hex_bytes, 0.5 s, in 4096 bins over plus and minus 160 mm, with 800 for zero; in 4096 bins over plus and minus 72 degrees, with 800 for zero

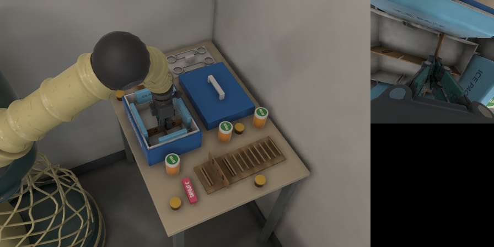R -76 1091 827, 1 100 0, 41 0 -91, 2. Base. Camera 1161, 0 79 61, 100 0 0

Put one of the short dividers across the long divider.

7FD7F88A0800800800FFF800800800
